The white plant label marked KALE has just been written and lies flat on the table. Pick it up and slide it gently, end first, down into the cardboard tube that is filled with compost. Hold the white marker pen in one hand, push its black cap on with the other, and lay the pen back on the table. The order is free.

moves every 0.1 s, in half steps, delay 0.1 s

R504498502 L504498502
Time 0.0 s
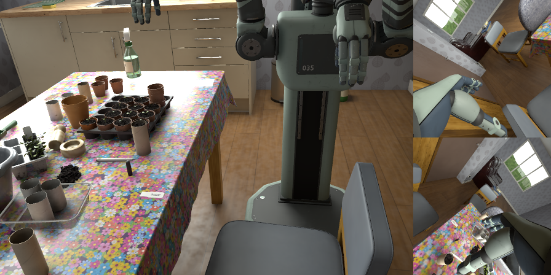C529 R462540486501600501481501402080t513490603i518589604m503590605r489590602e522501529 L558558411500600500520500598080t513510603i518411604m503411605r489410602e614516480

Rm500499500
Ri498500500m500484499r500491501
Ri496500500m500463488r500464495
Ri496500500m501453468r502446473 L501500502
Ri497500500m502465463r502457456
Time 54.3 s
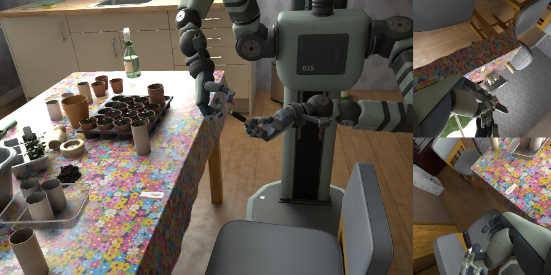C529 R508592444577536448443575468016t514519590i514559592m505537562r491534555e511506521 L520598442425448460557418499002t513468604i521456606m505451606r491464549e639612457

R528516496i500501500
R514506500
Lt500492498i498503498m500506497
hold
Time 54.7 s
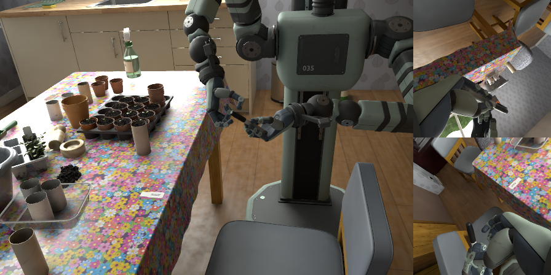C529 R512594443577536448443576468016t514519590i514559591m505537562r491534555e512506519 L520598442425448460557418499002t513468605i521456606m505452606r491464549e639612457

hold
R508502497497504499500
R515504493495506496500
R518504491495504496500
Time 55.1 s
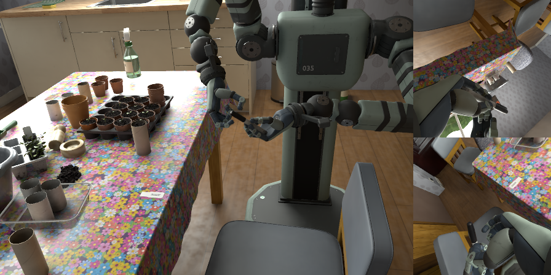C529 R513594442576534445443576468016t514519590i514559592m505537562r491534555e512507518 L520598442425448460557418499002t512468605i520456605m505451606r491464549e639612457

R518504491
R518504491498502501500
R515502493
R510500496500500500500
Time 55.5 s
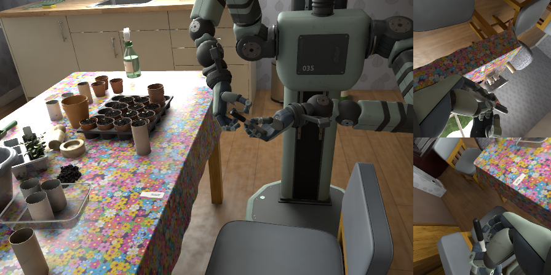C529 R517595440576533444443575468016t514519590i514559592m505537562r491534555e514507516 L520598442425448460557418499002t512468605i520456605m505451606r491464549e639612457

hold
R501500502
hold
hold
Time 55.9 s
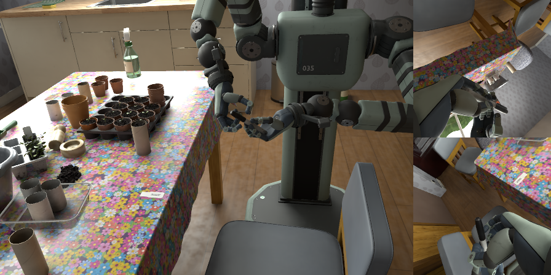C529 R517596440576533444443576468016t514519590i514559592m505537562r491534555e514507516 L520598442425448460557418499002t512468605i520456605m505451606r491464549e639612457

hold
Rt501503500i501497500
Rt501505500i501495500
hold
Ri500495500 Li499503500
Ri500495500
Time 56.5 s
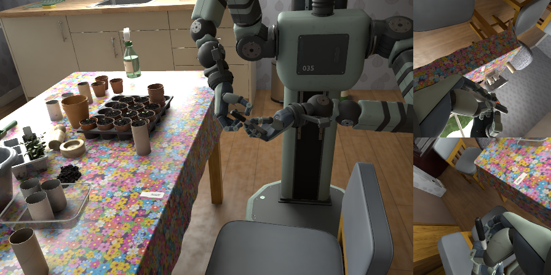C529 R517596440576533444443576468008t515524590i515554592m505537562r491534555e513507516 L520598442425448460557418499002t512468605i520455606m505451606r491464549e639612457

Rt500501500i500495500m500500501
Rt500502500i501495500
Rt500503500i500501500
Rt500503500
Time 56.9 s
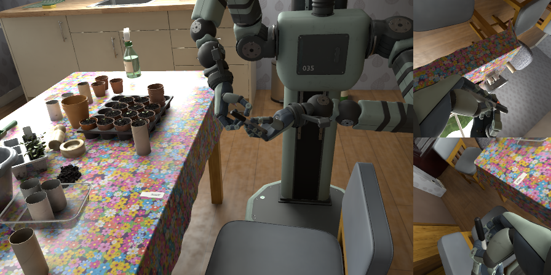C529 R517596440576533444443576468004t515526590i515551592m505536563r491534555e513507516 L520598442425448460557418499002t512469605i520455606m505452606r491464549e639612457

Rt500503500
Rt500503500
Rt500504500
hold
Rt500499499i500498499
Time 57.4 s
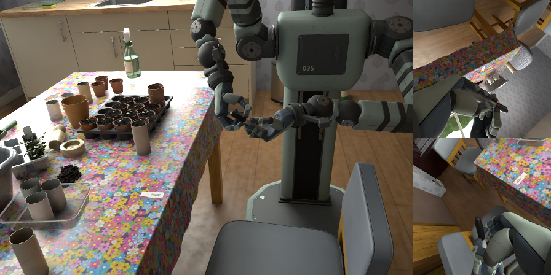C529 R517596440576533444443576468002t515530591i515553592m505537563r491534555e513507516 L520598442425448460557418499002t512469605i520455606m505452606r491464549e639612457

R501498502t500501498i500496498m500500499
Rt501504497i501494497m500500497r500500497
Ri501494497
Rt501505498m500500497
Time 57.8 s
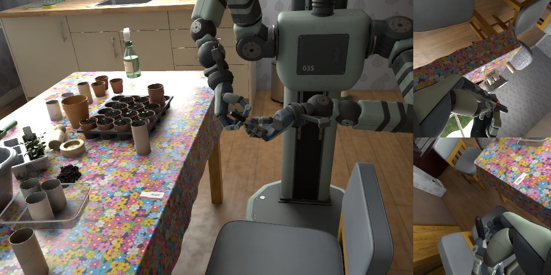C529 R517596440576533444443576468001t515530589i515551591m505537561r491534554e513507516 L520598442425448460557418499002t512469605i520455606m505452606r491464549e639612457

Ri501495498m500500497r500500498
Rr500500498
Rm500500497r500500498
Rr500500498
R498496501
R497494499t500505498i501494498m500500498r500501498
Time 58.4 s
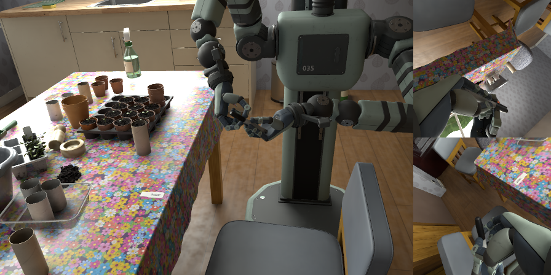C529 R517596440576533444443576468001t515530590i515551591m505537556r491534549e513507516 L520598442425448460557418499002t512469605i520455606m505452606r491464549e639612457

R497492499
R497494499
Rt501506498m500501498r500501499
hold
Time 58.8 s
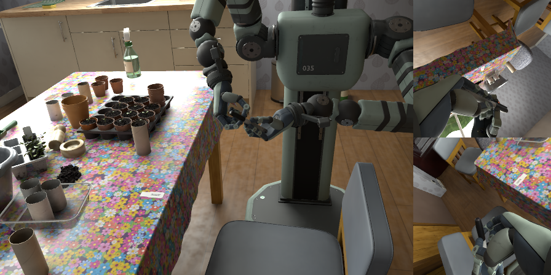C529 R516595439576533444443576468001t514530590i515551592m505537553r491535548e513507516 L520598442425448460558418499002t512469605i520455606m505452606r491464549e639612457

hold
L501498502
hold
hold
hold
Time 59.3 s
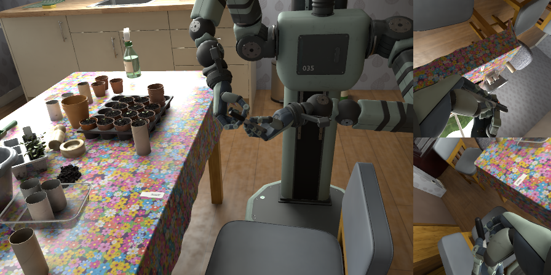C529 R516595439576533444443576468001t514531590i515551592m505538553r491536547e513507516 L520598442425448460557418499002t512469605i520455606m505452606r491464549e639611457

L501498502
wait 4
Lt500495499i500502500m500502499
Lt499500500i500499500m500501500
Lt500501500m500499500
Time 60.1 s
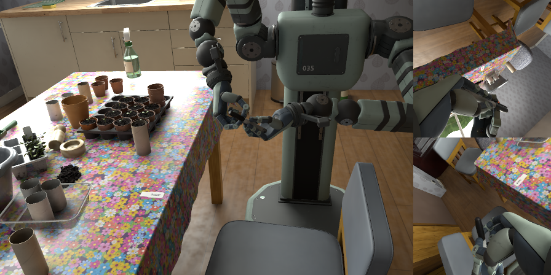C529 R516595439576533444443576468001t514531590i515551592m505538553r491536547e513507516 L520598442425448460557418499003t512470605i520455606m505451606r491464549e639611457

hold
Lt500500499i500498501m500499500
Lt500501500i500496501m500499500
Lt501504499i500492500m500495499
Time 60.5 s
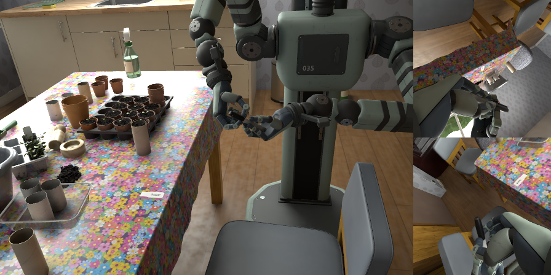C529 R516595439576533444443576468001t514531590i515551592m505538553r491536547e513507516 L520598442425448460557418499006t512471605i520454607m505450607r491464549e639611457

Lt501507499i500487498m500492498r500501503
Lt501509499i499488498m500490498r500501504
Lt500509500i500489499m500491500r500501504
Lt500505500i500495500m501495500r500501504
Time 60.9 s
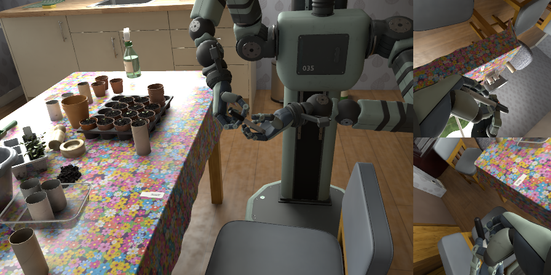C529 R516595439576533444443576468001t514531590i515551592m505538553r491536547e513507516 L520598442425448460557418499026t513480604i519441605m505440605r491466553e639611457

Lm501499500
R496492498 L509506506m500501500
R483480492 L522518512
R467468485501498502500 L536522520
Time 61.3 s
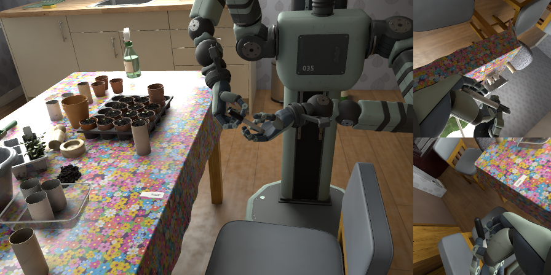C529 R514593438576533444443576468001t514531590i515551592m505538553r491536547e513507517 L522600443425448460557418499030t513482604i520439605m505439605r491466555e641613458

R450460482502496506500t502506497i501493496 L548518524
R438470488505488516500 L558506524
R429492500509478530500 L566488522
R427512511513472539500 L567476519
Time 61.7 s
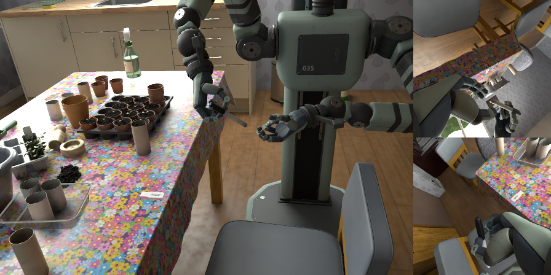C529 R500588436576545453437570465001t515530590i515550591m505538553r491536547e510508517 L534601448425448460557418499030t513482604i520439605m505439605r491466555e653613460

R433522517516470540500 L563472517
R436526519516470540500 L555474515e551484510
R437526521514470541500 L543478511
R437526521514470541500 L528486506
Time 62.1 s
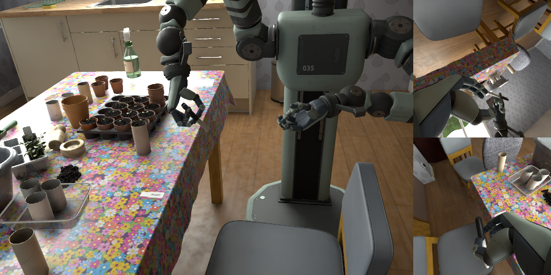C529 R485595441567571477428553456001t515530590i515550591m505538553r491536547e512511509 L546596451425448460557418499030t513482604i520439605m505439605r491466555e664609462

R437526521514470541500 L512494504
R439528520515470538500
R439528520515470538500
R439528520514470541500
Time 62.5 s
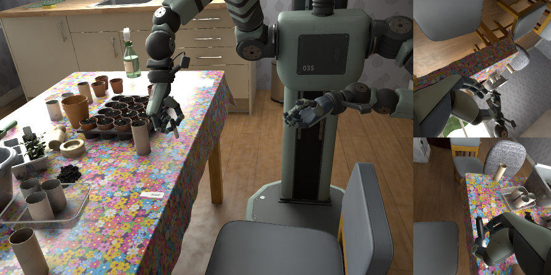C529 R470602446545589499426537444001t515530590i515550591m505538553r491536547e514515501 L547595451425448460557418499030t513482604i520439605m505439605r491466555e666609462

R439528520514470541500 L501498502
R442530521514470541500
R442530521514470541500e518538453
R440530522514470541500
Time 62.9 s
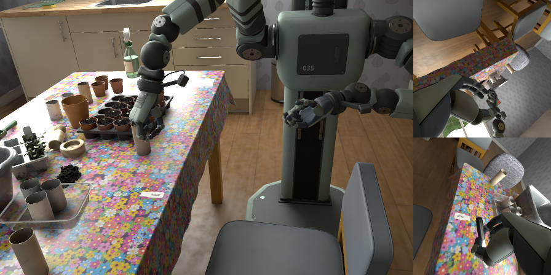C529 R455609451514598517432522430001t516530590i515550591m505538553r491536547e518521491 L547595451425448460557418499030t513482604i520439605m505439605r491466555e666609462

R440530522514470541500
R441532523516470540500
R441532523516470540500
R444540524512472537500
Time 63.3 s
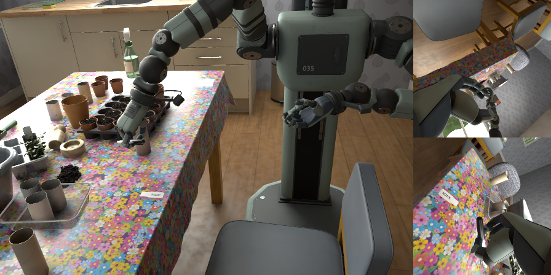C529 R441616456479594528445512417001t516530590i515550591m505538553r491536547e519530483 L547595451425448460557418499030t513482604i520439605m505439605r491466555e666609462

R452554526510474534500
R467564526509480525500
R490564521
R504558514500498504500
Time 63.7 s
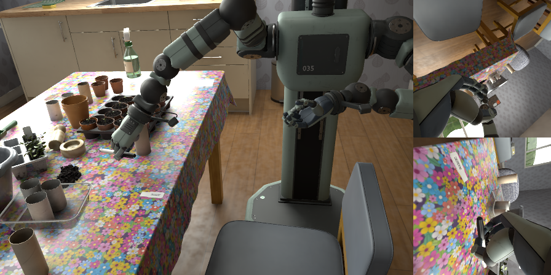C529 R433629461459586529456509411001t516530590i515550591m505538553r491536547e516541477 L547595451425448460557418499030t513482604i520439605m505439605r491466555e666609462

R506544510
R504526507
hold
hold
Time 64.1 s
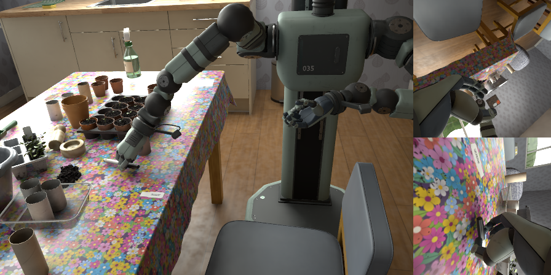C529 R433636462458586529456508411001t516530590i515550591m505538553r491536547e515545476 L547595451425448460557418499030t513482604i520439605m505439605r491466555e666609462

hold
R501498502
hold
R501502502
R503504501
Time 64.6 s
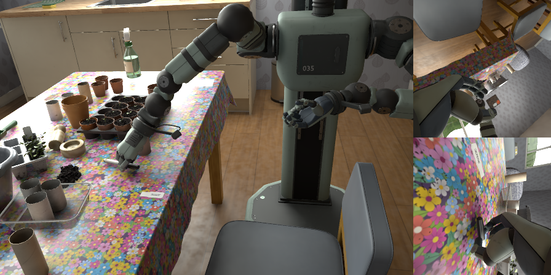C529 R433637462458586529456508411001t516530590i515550591m505538553r491536547e515545476 L547595451425448460557418499030t513482604i520439605m505439605r491466555e666609462

R503506501
R501506502
R501506502
R501506502
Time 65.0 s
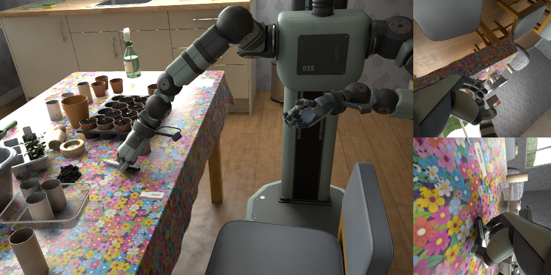C529 R433638462458586529456508411001t516530590i515550591m505538553r491536547e514546475 L547595451425448460557418499030t513482604i520439605m505439605r491466555e666609462

R501506502
R501498502
hold
hold
